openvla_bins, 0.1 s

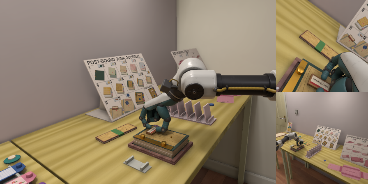R 51 126 609, -4 98 20, -77 -16 62, 9, tips 18 30 107, 19 63 109, 7 46 63, -10 43 56, -22 42 51. Base. Camera 1092, -5 -97 -25

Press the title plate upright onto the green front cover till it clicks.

128 129 129 127 126 129 0 128 128 128 128 128 128 128 128 128 128 128 128 128 128 128 128 128 128
